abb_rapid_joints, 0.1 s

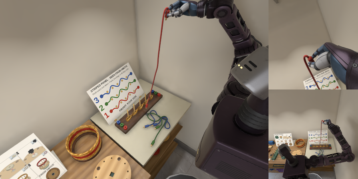R joints 99 94 -44 119 86 -60 94, 403 -333 709, 70 64 -32, 71 -66 22, 3, tips 12 29 104, 14 52 105, 6 38 53, -9 36 47, -18 35 43. Torso joints 765. Base. Camera 155 301 908, 43 -59 -68, -84 -53 -8
MoveAbsJ [98.6,94.1,-43.9,118.9,85.7,-60.3,93.6], vmax, fine, tool0;
g_MoveTo 3.4;
Set_thumb [12.2,28.8,104.4];
Set_index [13.7,51.7,105.0];
Set_middle [5.6,37.9,52.7];
Set_ring [-8.5,35.7,47.0];
Set_little [-18.4,35.0,42.8];
Set_torso [765.1];
Set_base [0.0,0.0,0.0];

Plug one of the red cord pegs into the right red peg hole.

MoveAbsJ [98.8,84.7,-41.8,119.6,86.8,-58.9,97.3], vmax, fine, tool0;
g_MoveTo 0.0;
Set_thumb [15.8,45.8,98.4];
Set_index [15.5,36.5,99.2];
Set_middle [5.6,37.9,52.6];
Set_ring [-9.1,36.2,46.5];
Set_little [-17.9,34.3,43.3];
Set_base [-0.1,0.1,0.0];
